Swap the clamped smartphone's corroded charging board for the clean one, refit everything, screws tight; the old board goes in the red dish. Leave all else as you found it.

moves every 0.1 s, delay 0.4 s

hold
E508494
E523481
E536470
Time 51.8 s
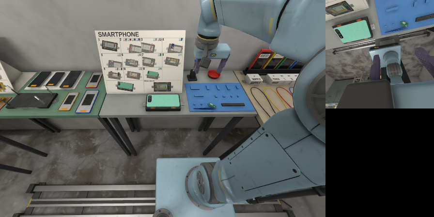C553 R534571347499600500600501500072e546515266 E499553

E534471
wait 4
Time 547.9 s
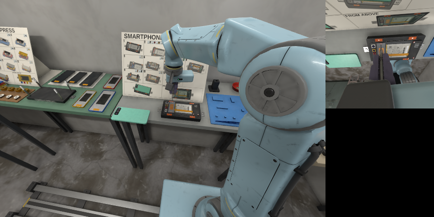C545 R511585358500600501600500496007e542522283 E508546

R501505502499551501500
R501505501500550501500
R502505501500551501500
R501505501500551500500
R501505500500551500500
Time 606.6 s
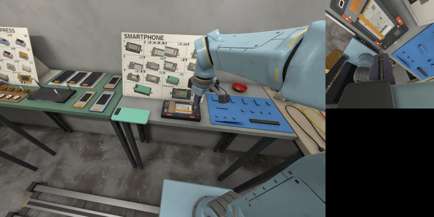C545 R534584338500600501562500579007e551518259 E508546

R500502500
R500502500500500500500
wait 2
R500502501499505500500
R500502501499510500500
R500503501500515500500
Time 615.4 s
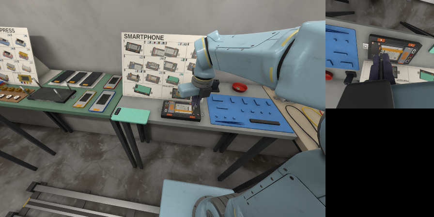C545 R534584338500600500405500468007e550518260 E508546

R499500501500452500500
R499500501499452500500
R499500501499451500500
R498500500500450500500
R498500500500451500500
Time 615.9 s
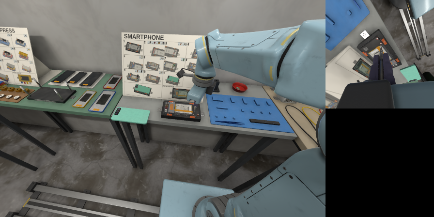C545 R535584339501600500464500407007e550518261 E508546

R499500500499452500500
R499500500499452500500
R499500498500451500500
R499500498500452500500
R499500498500451500500
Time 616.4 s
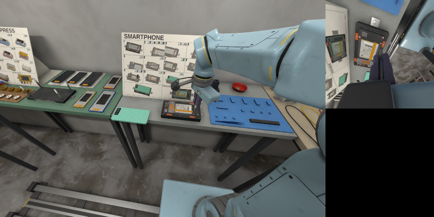C545 R534584339501600500546500411007e549518261 E508546

R499500499500451500500
R500500498500451500500
R500500498500451500500
R500500498500452500500
R501501499500452500500
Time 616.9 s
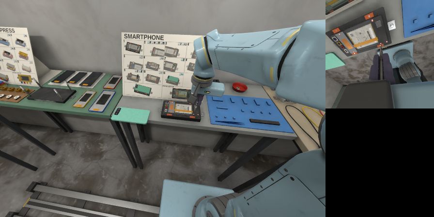C545 R534584339500600501600500492007e550518260 E508546

R501502500500469500500
R500504500500494500500
R500505500500510500500
R500504500500516500500
R500505501500527500500
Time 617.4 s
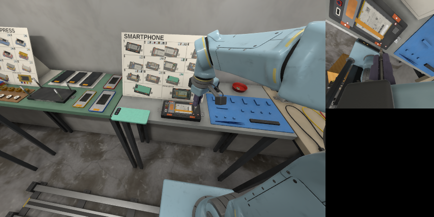C545 R534584338499600501574500568007e550518259 E508546

R500505501500540500500
R500505502499546500500
R500505502499549500500
R500505502500550500500
R500505502500550500500
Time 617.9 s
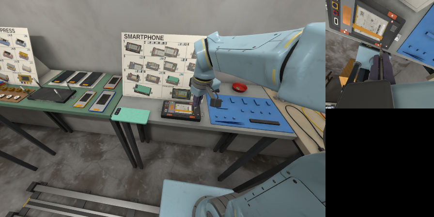C545 R534585338500600502592500540007e550518259 E508546

R501505502500551500500
R501505502500550500500
R501505501500550500500
R501505501500550500500
R501505500501550500500
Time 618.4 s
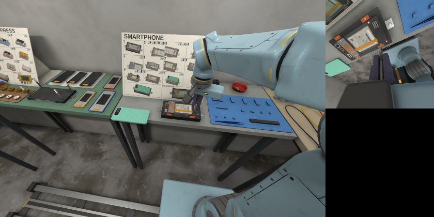C545 R534585339501600501588500452007e549518260 E508546

R502505501500550501500
R502505500500550501500
R501505500500550500500
R501505499501551500500
R502505500500550501500
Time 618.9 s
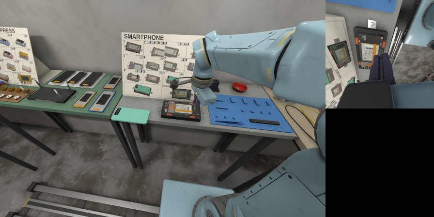C545 R534585339501600500503500400007e549518261 E508546

R502505499500550501500
R501505499500550500500
R500504498501544499500
R500499500500526499500
R500495500500508500500
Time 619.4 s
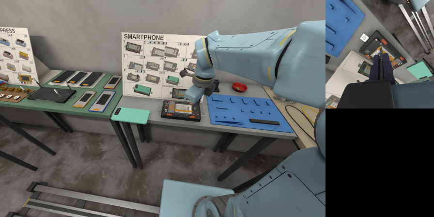C545 R535585339500600499427500431007e549518261 E508546

hold
hold
hold
R500501501500479500500
R500502501500458500500
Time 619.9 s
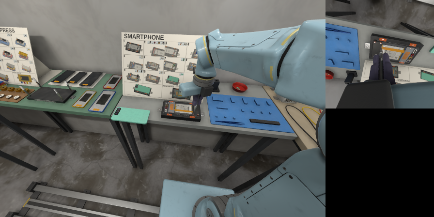C545 R535583339500600499403500475007e549518260 E508546

R499502501499451500500
R499501501499451500500
R499501502499451500500
R499500500500450500500
R498500500500450500500
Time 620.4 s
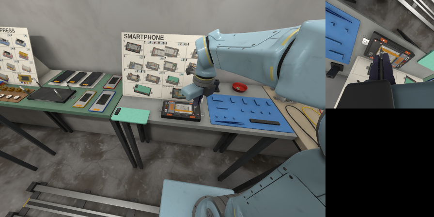C545 R535584339501600500421500438007e549518260 E508546

R498500500499450500500
R499500501499451500500
R499500499500450500500
R499500499500451500500
R498500500499450500500
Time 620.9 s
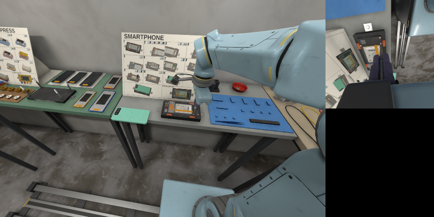C545 R534584339501600500504500400007e549518261 E508546

R499500500499451500500
R499500498500452500500
R500500498500453500500
R500500498500453500500
R500500498500452500500
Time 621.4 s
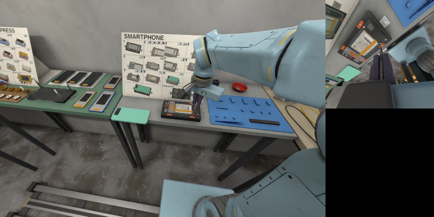C545 R534584339500600500588500453007e549518261 E508546

R500500498500453500500
R500500499500453500500
R501500499500452500500
R501500498500452500500
R501500499499452500500
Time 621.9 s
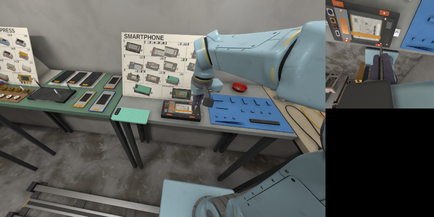C545 R534584338500600501592500540007e550518259 E508546

R501500500499453500500
R502500500500453500500
R502500500500453501500
R501500500500458500500
R501502500500480500500
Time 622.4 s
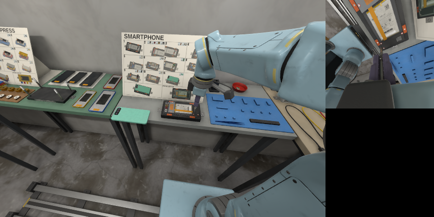C545 R534584338500600500532500595007e550518259 E508546

R500503499500502500500
R500504500500513500500
R499505500500520500500
R499505500500533500500
R499505501500544500500
